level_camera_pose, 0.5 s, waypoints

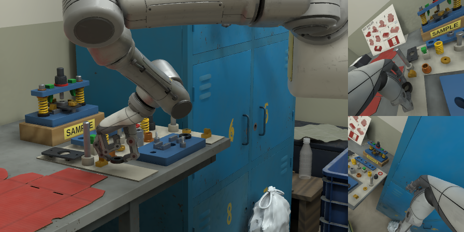R 209 154 1771, 7 99 -14, -84 14 52, 104, tips 9 -10 133, 25 112 135, 7 113 135, -11 113 131. L -140 441 1315, -1 100 9, 99 2 -10, 16, tips 16 -28 122, 18 -72 124, 7 -48 68, -11 -46 60. Camera 466, 0 25 97, 100 1 0
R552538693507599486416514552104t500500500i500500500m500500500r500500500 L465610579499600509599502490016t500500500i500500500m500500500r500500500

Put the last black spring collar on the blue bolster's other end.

L479606592500600509598502482001t500491498i501508497r500501500
